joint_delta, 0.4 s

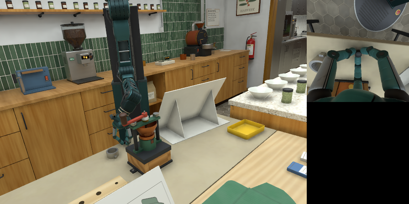R joints -8 -13 92 -40 -80 -85, 299 -40 815, 0 0 -100, -18 98 0, 15, tips 0 -15 152, 15 8 152, -13 8 152. Torso joints 835. Base. Camera 1244 65 1334, -95 6 -32, 9 99 -8

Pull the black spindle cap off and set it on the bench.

R500498511501493494514t500490500i507505500m492504500 B500500500
